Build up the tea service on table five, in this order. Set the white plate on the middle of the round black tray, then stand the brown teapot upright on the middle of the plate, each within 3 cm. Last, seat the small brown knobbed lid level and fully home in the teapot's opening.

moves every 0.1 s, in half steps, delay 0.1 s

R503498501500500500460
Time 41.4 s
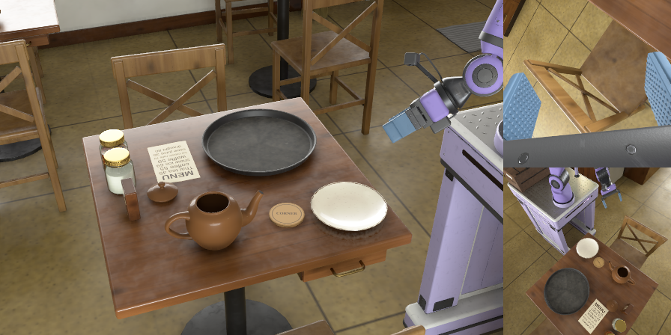C537 R564669502420561501532540586094e648551538

R490502503497498499460
R469510506491498496460
R446522518484498493460
R430534531480496493475
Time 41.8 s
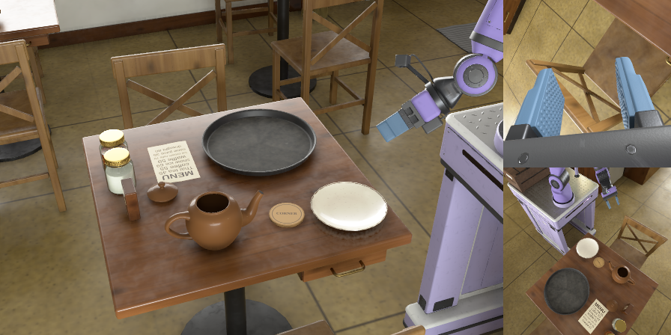C537 R555672504423563495532546583023e643552537

R441536537483496494500
R467528531488496495500
R486520524492498498500
R490516522495498499500
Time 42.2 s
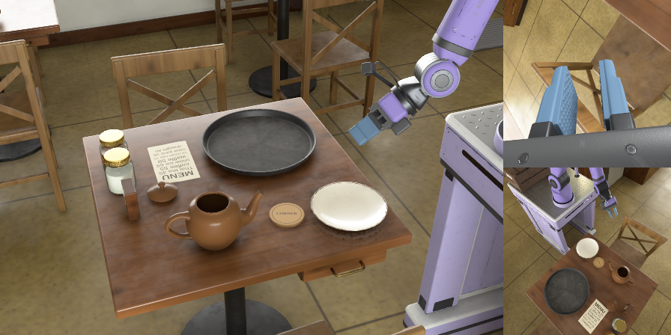C537 R548679510425565487531552579023e632555538

R488518523494498497500
R486518524e465510523
R488518523495500499500e460510539
R492518521495498499500e459512552
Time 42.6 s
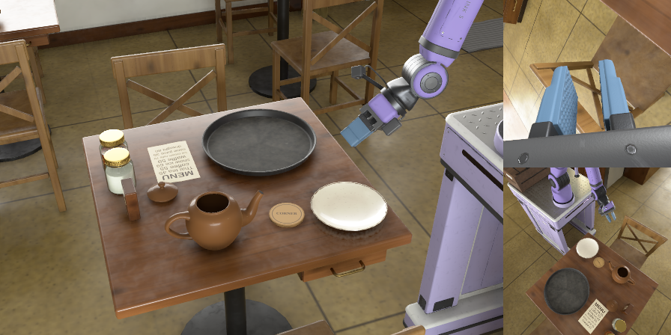C537 R544683515426565484532555577023e624557543

R494516522495498499500e461512560
R495516519496500498500e463514563
R495514519496500498500e466516564
R493516520495498499500e466518564
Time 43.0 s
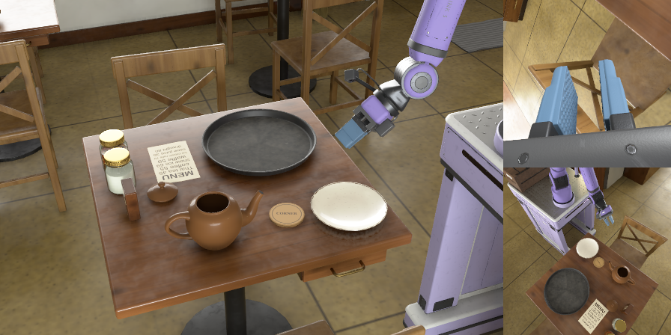C537 R543686519427566482532556576023e616560556

R496516521495498499500e467520566
R495514519e469522567
R495520526495498499500e464532581
R497530534492498498500e457548609
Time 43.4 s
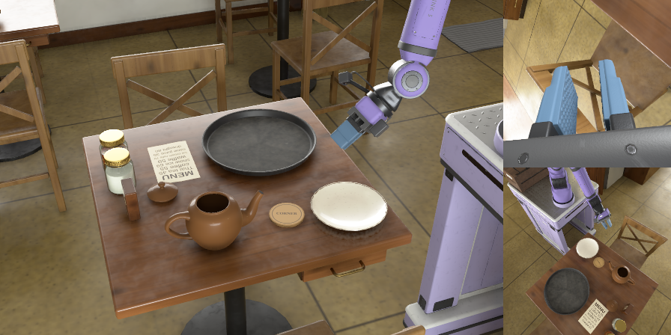C537 R541691524428566479532559575023e609565572

R496536541491498496500e458562631
R496536544491498496500e465574638
R500544551491498496500e474592654
R505552557489498497500e486616670
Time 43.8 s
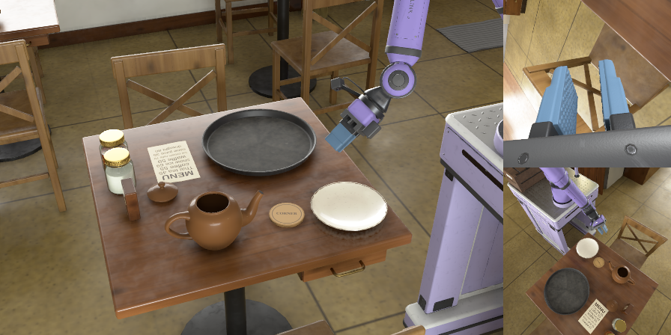C537 R540699534431567473533562571023e601581602

R511556563488496495500e504634678
R518556563488496495500e529642668
R526560564486496496500e549648655
R535564563485496495500e570652640
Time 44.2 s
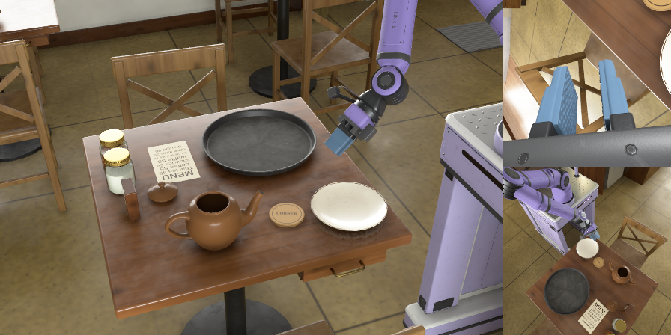C537 R543713548434566465533568566023e607612638

R544566564484498493500e590648623
R554566561483496494500e607636604
R561564557483496494500e616620580
R568562553482496492500e625610564
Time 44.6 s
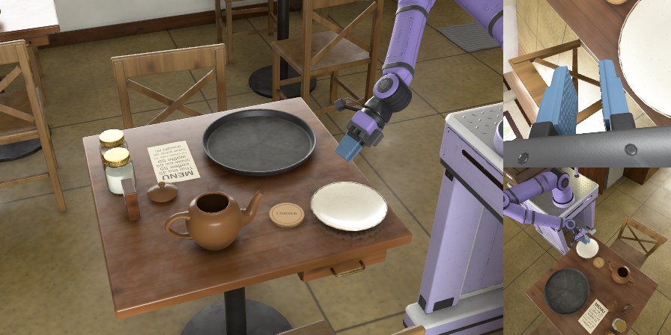C537 R554727561438565455535574558023e629642661

R571562551481496490500e629598550
R563564549479494492500e616580532
R551564547480494493500e589556518
R532552539484496493500e551530507
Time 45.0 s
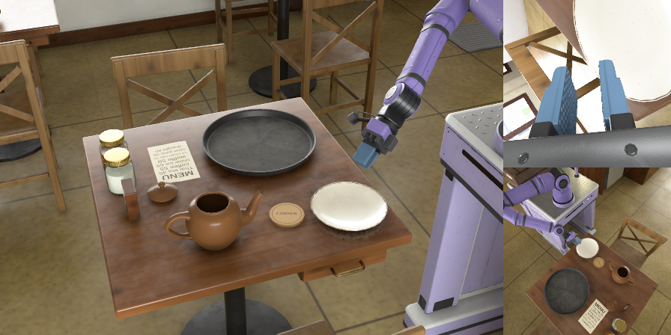C537 R567741572444560443538580547023e654660669

R516538528490498494500
R505518516
R503506505
R502498499500500500500
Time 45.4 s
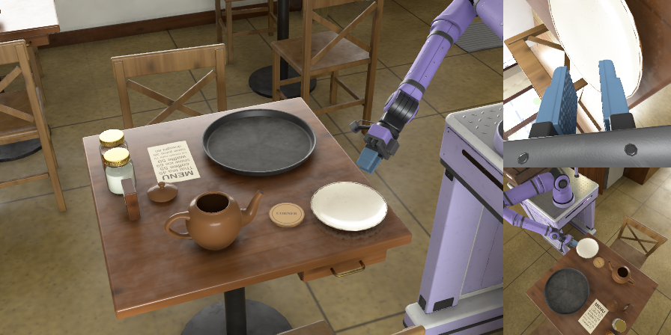C537 R569747576446559440539581544023e657662670

R502498499
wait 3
R501496497
R502496496
hold
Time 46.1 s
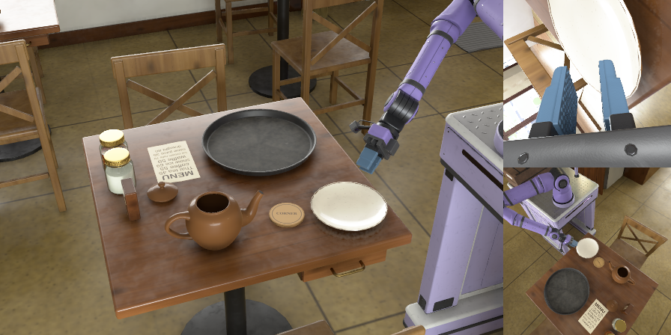C537 R569747576446559440539581543023e657662670

hold
hold
R518514499
R530534499e532542502
R526548497e533562501
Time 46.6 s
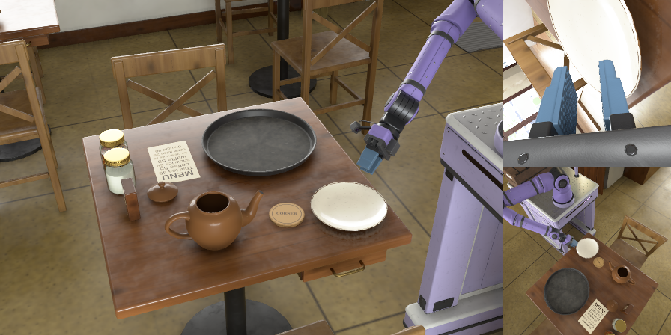C537 R571749576446559440539581544023e660666670

R515550494e522570499
R500540484e507564496
R488524479e493552495
R483514480
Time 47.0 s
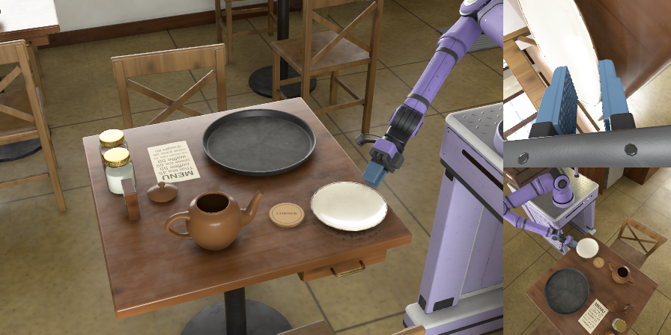C537 R573759574446558440539581543023e662680669

R486508480
R493502488
hold
R502498499
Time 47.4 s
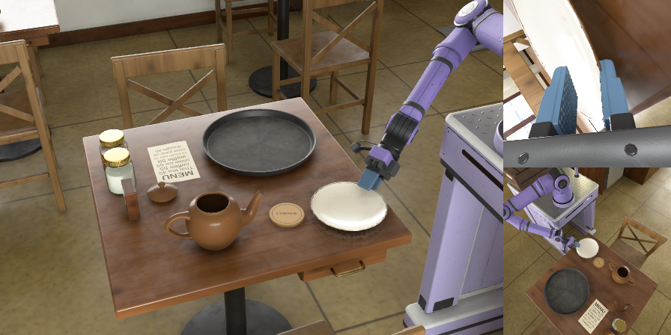C537 R570761571446559440539581543023e661684669

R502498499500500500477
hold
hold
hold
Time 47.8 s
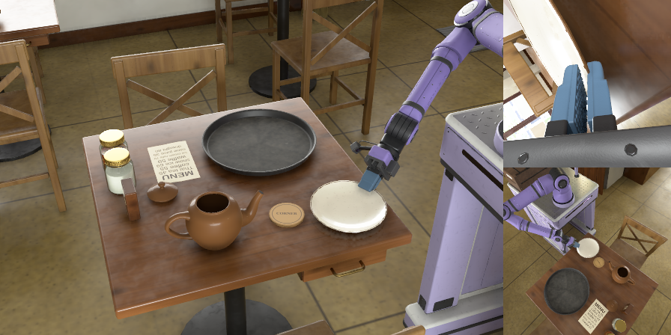C537 R570760571445558440539581543005e661684669

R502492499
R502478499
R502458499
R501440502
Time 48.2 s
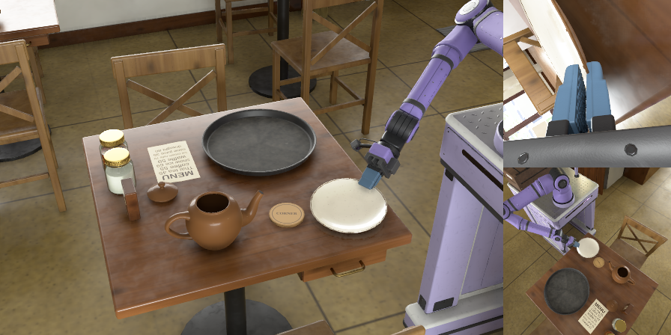C537 R570754571446558440540581543004e661680669

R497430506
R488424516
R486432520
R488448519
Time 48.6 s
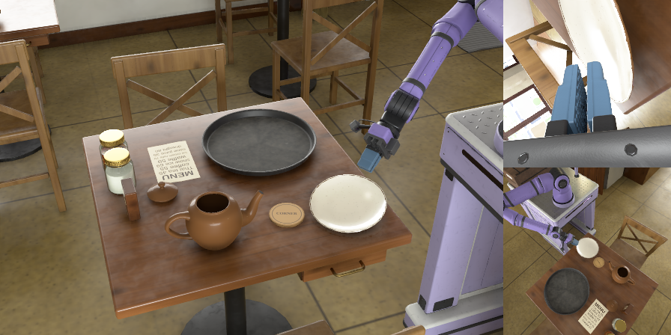C537 R567740575446559440540581544000e658661670

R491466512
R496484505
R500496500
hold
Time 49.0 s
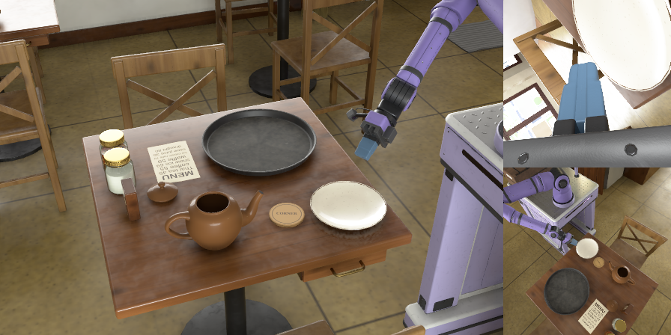C537 R566737576446559440540581543000e657654669

R508508498500500500523
R519530496
R529554497
R538572498
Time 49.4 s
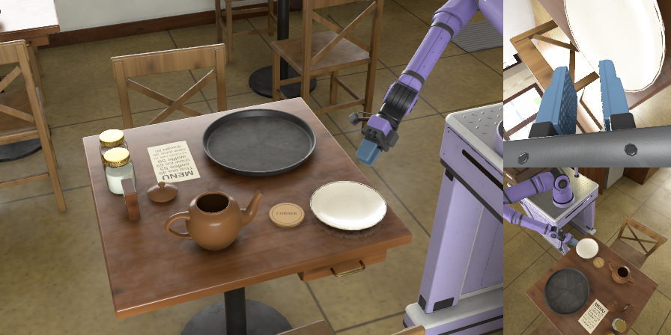C537 R570746576446559440540581543023e660661670

R536578498
R521570492
R505554488
R492534482
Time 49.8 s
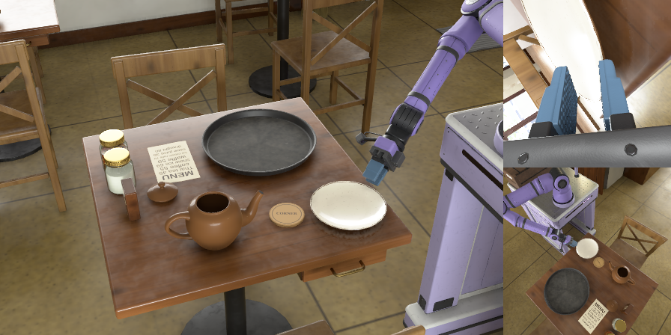C537 R574759575446558440539581543023e664678669

R483518480
R483510480
R488508484
R492508486
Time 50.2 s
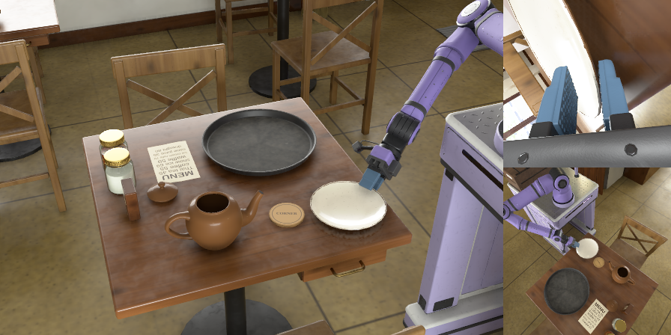C537 R571761572446559441540581544022e662684669

R494506490500500500478
hold
hold
R501500497
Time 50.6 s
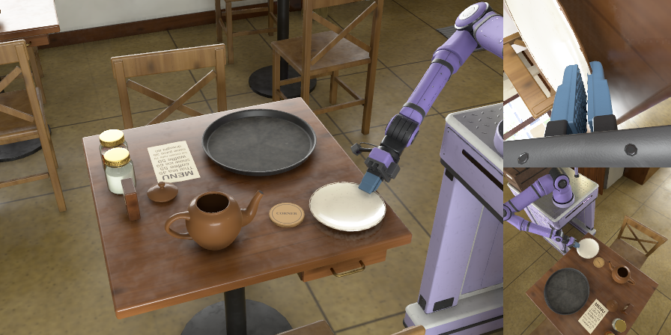C537 R570762571446559440540581543006e661686668

R502498499
R502486499
R502468499
R501448502
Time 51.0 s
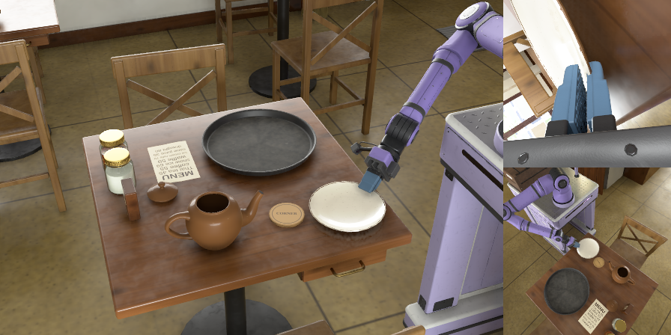C537 R570757570445558440539581543004e662684669

R499434505
R493426511
R487424517
R488436519
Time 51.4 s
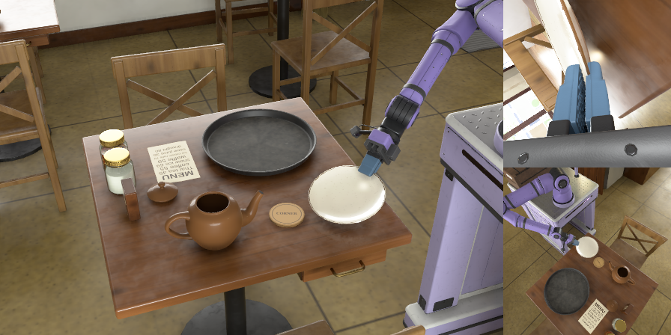C537 R568744573446560441541580544004e659666670

R489454518
R494474510
hold
hold
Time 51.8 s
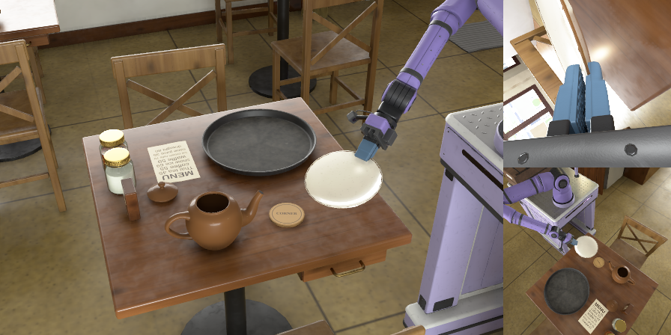C537 R566738576446560441540580544004e657656669

R502496499498500504500
R502496499
hold
R498496501
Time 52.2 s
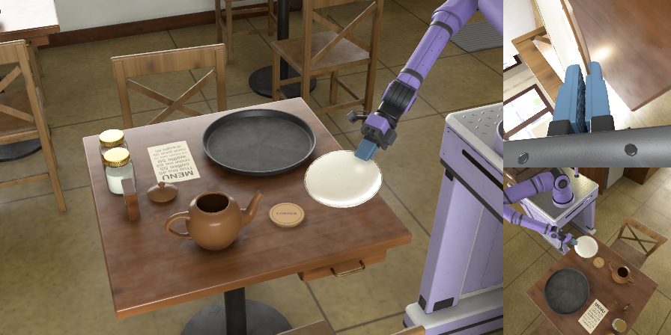C537 R566738576446559440540581544004e658657669

R487496517498506501500
R472498539498514501500
R456496560500522500500
R440496576500528500500
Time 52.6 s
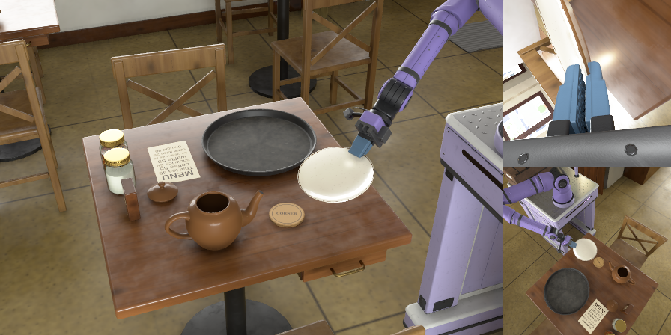C537 R558738586439560448546580539004e659658670

R436496584499532498500
R435496587499532498500
R435496587500532500500e503530501
R435496587500532500500e498536501
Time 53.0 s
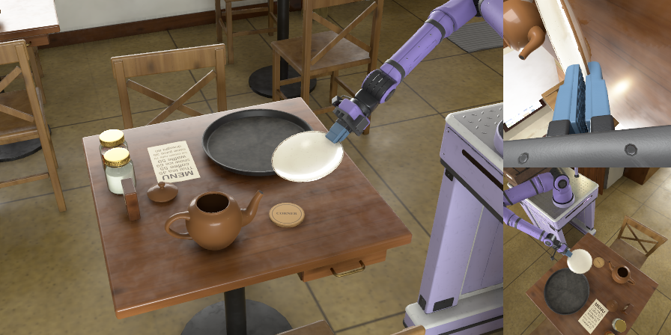C537 R545739603431561462555579528004e661664670

R435496587500532500500
R435496587500532500500
R435496587502532499500
R437500586502532499500
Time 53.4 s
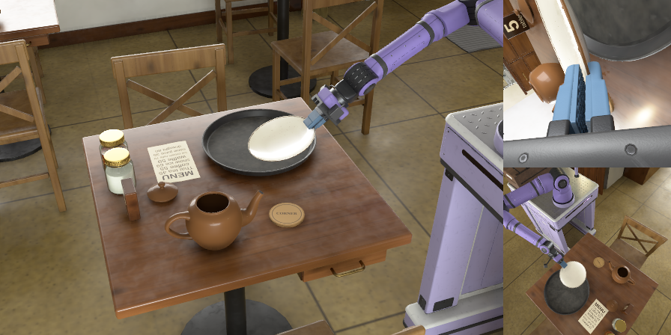C537 R528739625425564483563577513004e658671670

R443518577500528500500
R450540566501524502500
R470554540501516502500
R492558514e496566489
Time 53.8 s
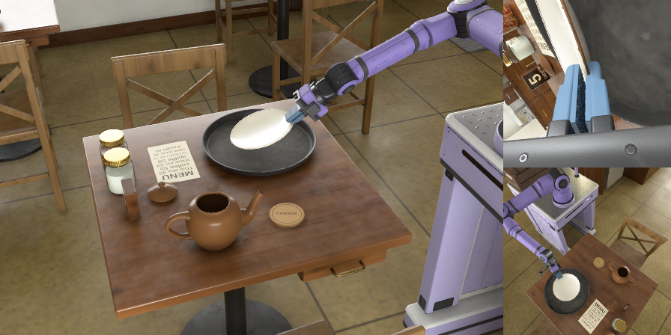C537 R520747637424564495564576503004e653682668

R501552502e501556490
R502540499e500542493
R502538496e494528494
R502534496502500496527e490518494
